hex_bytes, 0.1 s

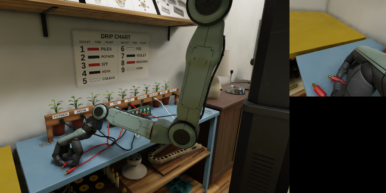R -315 483 629, -8 91 -40, -98 0 18, 0, tips 22 42 127, 25 68 130, 8 53 78, -13 50 70. Base. Camera 1263, 0 28 96, 100 -1 0

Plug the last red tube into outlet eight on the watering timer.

84381674A7F481E85AFFF7FC7DD80E7FD81980C800800800800800800800800800
